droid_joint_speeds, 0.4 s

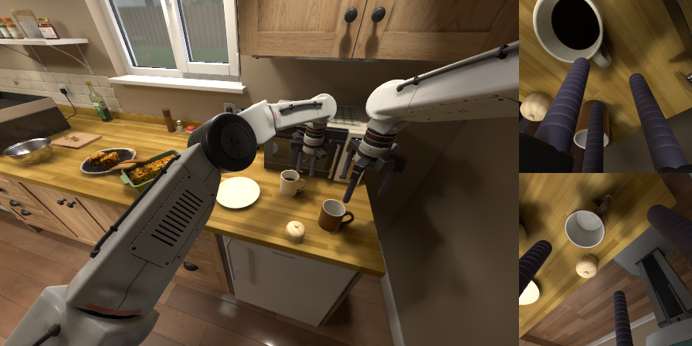R joints 155 2 16 93 12 -76 39, 608 -141 214, 0 0 -100, 0 -100 0, 116. L joints 116 -6 38 40 -2 -98 122, 765 5 139, 0 0 -100, 89 -46 0, 52. Torso joints 729. Camera 140 24 590, 75 22 -62, 28 -96 0

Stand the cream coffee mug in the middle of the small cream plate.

[0.00, 0.00, 0.00, 0.00, 0.00, 0.00, 0.00, 0.00, -0.10, -0.01, -0.05, 0.06, -0.09, 0.20, -0.17, 0.55, 0.000]
